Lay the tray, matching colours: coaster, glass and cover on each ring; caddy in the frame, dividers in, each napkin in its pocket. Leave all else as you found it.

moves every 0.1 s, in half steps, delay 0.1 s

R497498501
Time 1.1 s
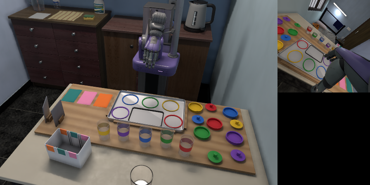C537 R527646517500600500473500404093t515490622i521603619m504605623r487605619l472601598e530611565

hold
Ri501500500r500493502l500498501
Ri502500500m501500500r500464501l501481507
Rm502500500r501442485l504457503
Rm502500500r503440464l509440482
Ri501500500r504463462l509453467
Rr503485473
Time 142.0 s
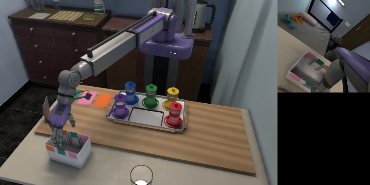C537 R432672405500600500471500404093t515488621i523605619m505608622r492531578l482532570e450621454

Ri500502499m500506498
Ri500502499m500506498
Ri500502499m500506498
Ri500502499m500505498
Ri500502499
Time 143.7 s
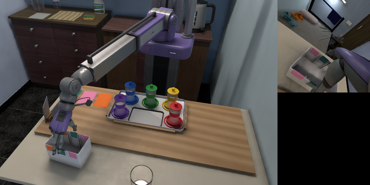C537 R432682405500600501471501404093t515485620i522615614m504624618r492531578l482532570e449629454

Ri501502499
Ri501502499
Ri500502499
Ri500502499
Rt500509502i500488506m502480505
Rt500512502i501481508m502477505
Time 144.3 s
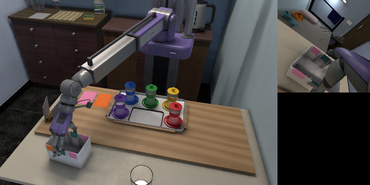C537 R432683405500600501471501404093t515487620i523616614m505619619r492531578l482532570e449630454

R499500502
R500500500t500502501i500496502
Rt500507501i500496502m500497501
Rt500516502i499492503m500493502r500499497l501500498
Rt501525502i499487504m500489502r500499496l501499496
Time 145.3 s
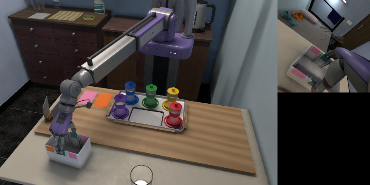C537 R432683405500600501471501404093t515493622i524606618m506604623r492529572l484530563e449630453

Rr500499496l501500497
Rr500499496l500500498
R502498505r500499496l500500498
R506484506
R513470511r500500496l500501499
R537460523498500499500
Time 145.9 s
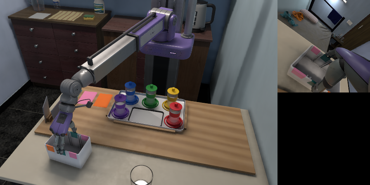C537 R433681405500600501471501404093t515494622i524606618m506604622r492528566l483530558e450628454

R562462536
R584470546500498500500
R596480552500496500500
R600486555500496500500
R600488555500496500500
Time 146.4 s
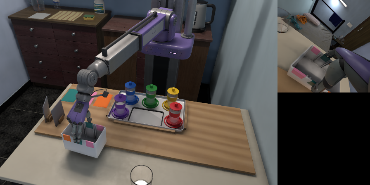C537 R453675416500600500472500404093t515494622i524606618m506604622r492528565l483531557e469623467

R598488554501494498500
R600488555
R599488557500496500500
R600486555500496500500
R598486554
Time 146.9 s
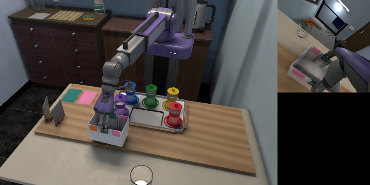C537 R478673430499600500476500403093t515494622i524606618m506604622r492528565l483531557e491621481

R598488554501496498500
R596488554
R590488552501496498500
R581488547
R572490542
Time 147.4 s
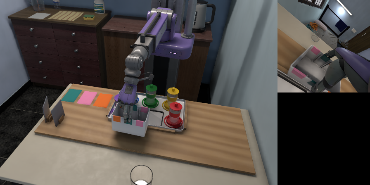C537 R502671443500600500478500402093t515494622i524606618m506604623r492528565l483531557e511619495

R560490535500498500500
R547492529
R535492522
R526494515501498498500
Rt501524501i499485505m500486502r500501498l501500500
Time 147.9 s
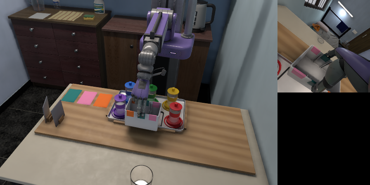C537 R514669449500600500479500402093t515494622i524606618m506604623r492528565l483531557e520618502

R503496503
R499496502
hold
hold
B495500500
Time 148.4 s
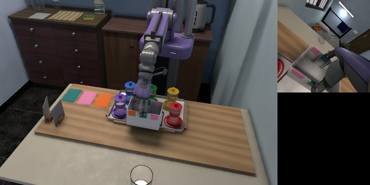C537 R514669449500600500480500402093t515492622i524605619m506602623r493529564l483531557e521618502

Rt500525501i500487504m500489501 B483499500
B470497500
B463497500
B468498500
B483499500
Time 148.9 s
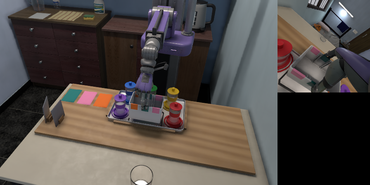C537 R517669464500600500480500402093t515492622i524605619m506602623r493529564l483531557e524618516

hold
hold
hold
hold
hold
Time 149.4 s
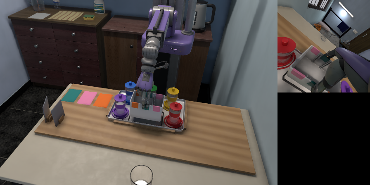C537 R517670464500600500480500402093t515492622i524605619m506603623r493529564l483531557e524618517

hold
hold
R499510504499500497500
R496522505499500496500
R496526505
R497520503
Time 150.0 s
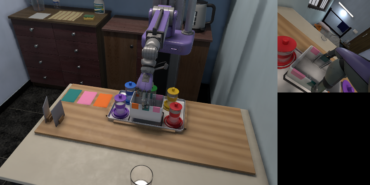C537 R517673465502600500480500402093t515492622i524604619m506603623r493529564l483531557e523621517

R499510502
hold
hold
hold
R500498506494500498500
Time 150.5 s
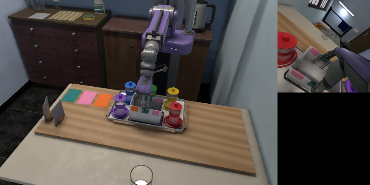C537 R517675465502600500480500402093t515492622i525604619m506603623r493529564l483531557e523623517

R499502508490500499500
R499504508489500501500t502526501i498489503
R499504508491500501500
R501500509
R501502511
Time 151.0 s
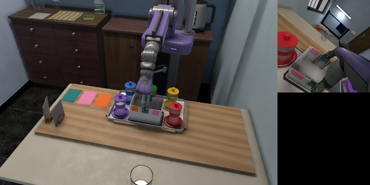C537 R517676466502600493480494402093t516492622i524604619m506603623r493529564l483531557e523625522

R501502509
R500502506503500499500
R499504502507500498500
R499506497509500499500t500525501i499487504m500487501
R498508495509500499500
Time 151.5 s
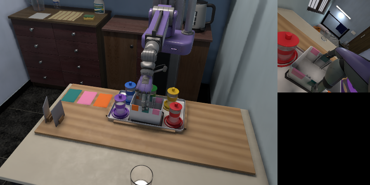C537 R517676466503600495480496402093t516494622i524606618m506604623r493529564l483531557e523625521

R498508495507500498500
R498506495505500498500
R498506495
hold
hold
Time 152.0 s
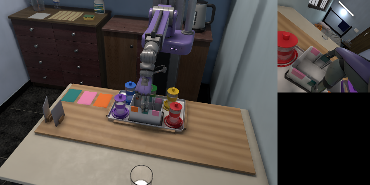C537 R517677465504600499480500402093t515493622i523605619m506603623r493529564l483531557e522624518

hold
R500498500
R500492500
R500492500t499525500
hold
hold
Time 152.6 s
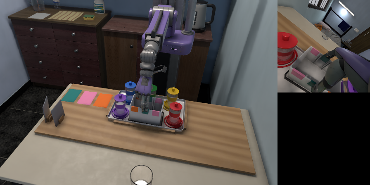C537 R517676465504600500480500402093t515493622i524605619m506603623r493529564l483531557e522624518

R497496501
hold
hold
hold
hold
hold
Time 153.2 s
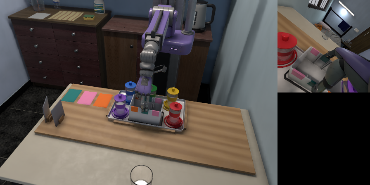C537 R517676465504600500480500402093t515493622i524605619m506603623r493529564l483531557e522623517

hold
hold
hold
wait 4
R497494501502500494500
R496490499504500489500
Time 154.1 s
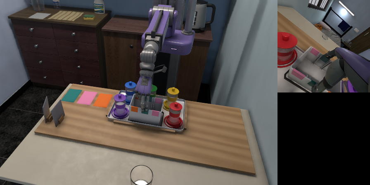C537 R517676465504600500480501402093t515493622i524605619m506603623r493529564l483531557e521623517

R495494496503500491500
R497500497504500495500
R498502495
R498500493
R498498495
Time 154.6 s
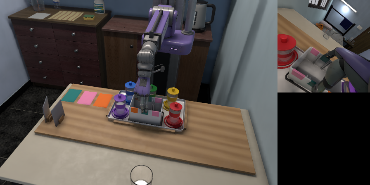C537 R517676463510599503480505402093t515493622i524605619m506603623r493529564l483531557e519623514

R497498497497500501500
R497498501493500502500
R500500506491500501500
R499502508489500502500
R499502510489500502500
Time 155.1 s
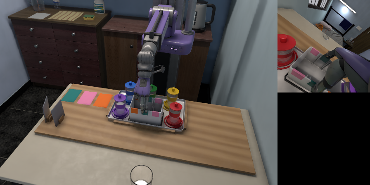C537 R517677464509600500480502402093t515493622i524604619m506603623r493529564l483531557e520624517

R499502508
R499500508
hold
hold
hold
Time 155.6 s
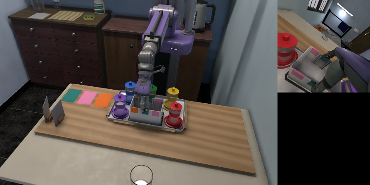C537 R517677465508600496480498402093t515493622i524605619m506603623r493529564l483531557e520625519

Rt497495499i501504499m500509498
Ri502503499
Rt498495498i503503498m501509497
R499500502t499495498i502503499m501509497
Ri499504498m500508497
Ri497504498m498506498
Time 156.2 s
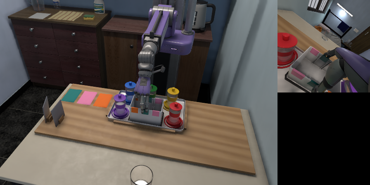C537 R517678465508600496480498402093t513486620i527609617m507616619r493529564l483531557e520626519

Ri497504498m498504499
Rt499500500i498504498
Ri499504498m499503499
Ri500504498
Ri500504498
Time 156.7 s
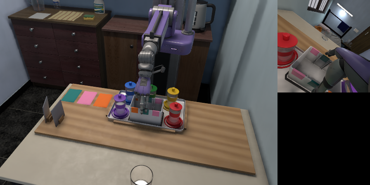C537 R517678465508600496480498402093t512485620i523616614m504622617r493529564l483531557e520626519

Ri500504498
hold
R499488502
R499470502
R499458502
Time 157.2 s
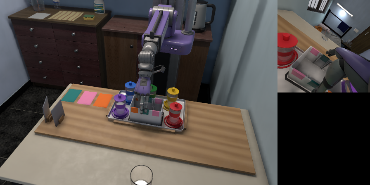C537 R517676465508600496480498402093t512485620i523620611m504623617r493529564l483531557e520624520

R499456502
R497466501
hold
hold
hold
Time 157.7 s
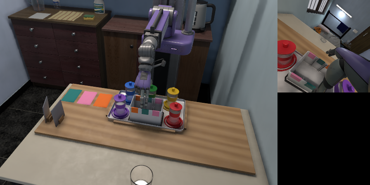C537 R517669465508600496480498402093t512485620i523620611m504623617r493529564l483531557e520618520

R484496499500508500500t503508502i501486507m502480506r499502514l499502514
R465492498502514501500t503512502i501479510m502477506
R440490496502524501500t503514502i500479509m502478504
R424488495502530501500t501512501i500485505m501486501
R408486492502536501500t501511500i500491502m500489500
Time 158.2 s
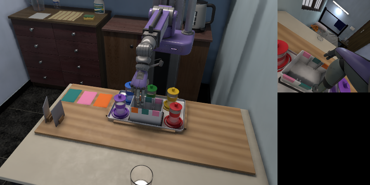C537 R508667464508600496468499405085t515498622i524598621m506599623r492531578l482533570e515617518

R400486491502538501500t500511500i500492502m500489500l500500501
R391486490502540501500t500510500i500491501m500489500
R389486492503542503500t500508500i500490501m500489500
R389486492503542503500t500505500i500489500m500489500
R391490490503542503500t500504500i500489500m500489500
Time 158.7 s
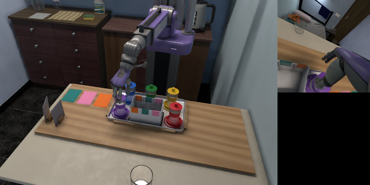C537 R482664462506600496438501421054t515513622i524583623m506581623r492531579l482532570e501614511

R393492491501542503500t500505500i500491500m500489500
R393494491501542503500t500506500i500491500m500494500
R395496492503542503500t500507500m500495500
R400500491503542503500t500507500i500495500
R403502492503540503500t500504500i500497500
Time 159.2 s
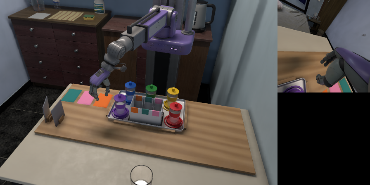C537 R456663459504600496414502448032t515522623i524570623m506569623r492531579l482532570e485613500

R403504492503540503500t500505500
R406506491504542501500t500504498i500497499m500498499r500500499
R408508492502542501500t500503500i500499500m500499500
R406510491501540503500t500501500
R403510492503540503500i500501500m500501500
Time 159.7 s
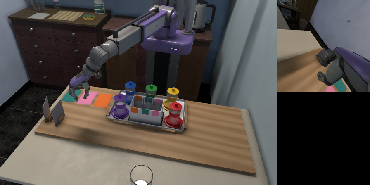C537 R432665457502600498402502482024t515528622i524566623m506566623r492531578l482532570e468614488

R420508494503540503500
R440506496503540503500
R454504497501534503500
R459504497502526501500
R457506496502516501500
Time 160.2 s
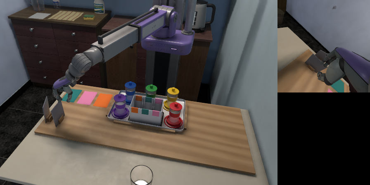C537 R414667455500600499401500514024t515528622i524567623m506567623r492531578l482532570e454616476

R454508497
R460510499
R472510501
R489506501
R497502501
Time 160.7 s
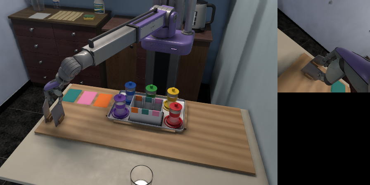C537 R405670454500600500402500519024t515528622i524567623m506567623r492531578l482532570e447619474

hold
hold
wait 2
R504496501
hold
hold
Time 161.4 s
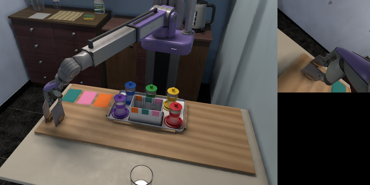C537 R405670454500600500402500519024t515528622i524567623m506567623r492531578l482532570e447619473

hold
R501514503t500502500m500499500
R501528503498502499500t500506500i500497500m500495500
R501532503
R501526503500502500500t500505500i500496500m500495500
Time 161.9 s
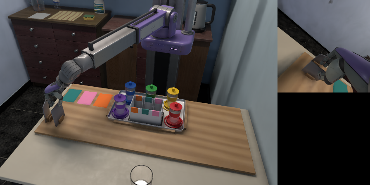C537 R405675454500600500402501520017t515532622i524565623m506564623r492531578l482532570e447623474

R501514503t500505500i500496500m500495500
Ri500496500m500495500
R501498503t500504500i500496499m500495500
Rt500504500i500496499m500495500
Rt500505500m500495500
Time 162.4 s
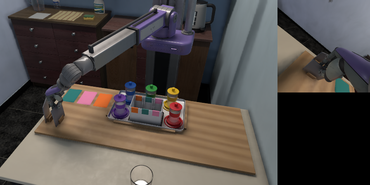C537 R405677454500600500402500520004t515538622i524558622m506556623r492531578l482532570e447625473

Rt500501500i500501500m500497500
Rt500500499m500500499
hold
hold
hold
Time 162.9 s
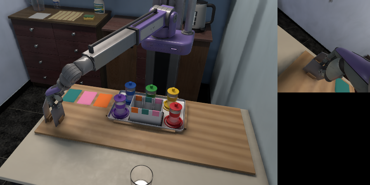C537 R405677454500600500402500520005t515538622i524559622m507556623r492531578l482532570e447625473

Rt500506498i499502501m499497499r500500499
Rt501513495i499499500m499494498r500499496l501499497
Rt502518493i499495499m499491496
Rt502515493m500490495r500499496l502499496
Rt502514494m499488495r500499496l502500496
R501486503t502515494i499496499m499487494r500499496l502500496
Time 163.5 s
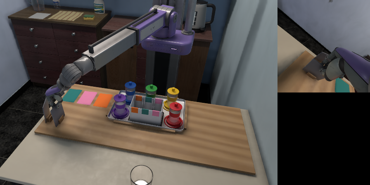C537 R405677454500600500402500520000t515542621i523557622m507556623r492530575l483531566e447625473

R499468502r500499496l501499496
R508448501t502516493r500499496l500499496
R523428501i500497499r500499496l500499496
R549424500r500499496
R577430497497500501500t500516493i500495498m499490495r500499496l500500498
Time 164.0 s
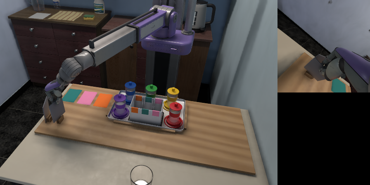C537 R408666454500600500402500520000t517542621i523558622m507554623r492528569l483530559e451613474

R597442495496500501500
R603446495
R605452496498498499500t499515493r500500497l501501499
R607452496498498499500
R607454496
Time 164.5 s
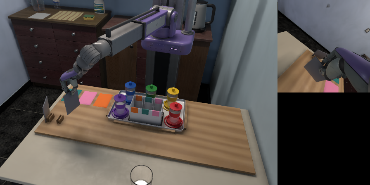C537 R433652453499600497402500520000t517542621i523559622m507554623r492528566l483531557e475602475

R606458498496500499500
R609462503
R612468506496498499500
R613474509
R614480513498498499500
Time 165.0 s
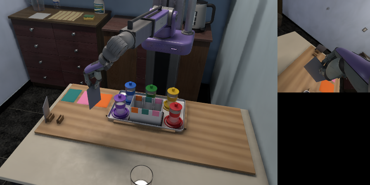C537 R461643452499600495402500519000t517542621i523558622m507554623r492528565l484531556e499595478

R614486518498500499500
R613492522496498499500
R612500525496498499500
R611506527
R610510529498500499500
